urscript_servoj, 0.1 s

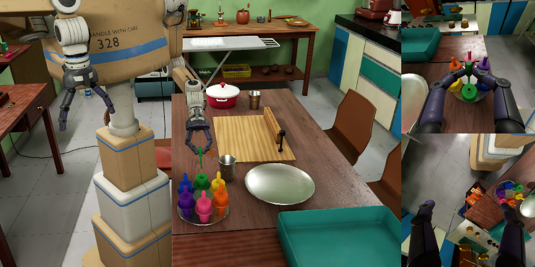R joints 116 43 -101 128 -84 19 84, 309 -269 462, 0 0 -100, 0 100 0, 126, tips 0 -74 146, 0 74 147. L joints -21 9 -12 102 -22 -20 89, 352 110 210, 70 -52 -50, -60 -80 -1, 9, tips 0 15 146, 0 -11 146. Torso joints 717. Base. Camera 1178 -628 882, -65 59 -48, 68 74 -2
servoj([2.0268, 0.7512, -1.7702, 2.2368, -1.4574, 0.3311, 1.4721]) # right
rq_move(0) # right
set_thumb([0.000, -0.074, 0.146]) # right
set_index([0.000, 0.074, 0.147]) # right
servoj([-0.3580, 0.1498, -0.2140, 1.7879, -0.3890, -0.3436, 1.5545]) # left
rq_move(237) # left
set_thumb([0.000, 0.015, 0.146]) # left
set_index([0.000, -0.011, 0.146]) # left
set_torso([0.717])
set_base([0.000, 0.000, 0.0000])

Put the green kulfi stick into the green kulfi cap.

servoj([2.0269, 0.7516, -1.7699, 2.2380, -1.4572, 0.3313, 1.4730]) # right
servoj([-0.3218, 0.1222, -0.2262, 1.7057, -0.3670, -0.3160, 1.5246]) # left
rq_move(254) # left
set_thumb([0.000, 0.010, 0.144]) # left
set_index([0.000, -0.004, 0.144]) # left
set_base([0.000, 0.000, 0.0001])
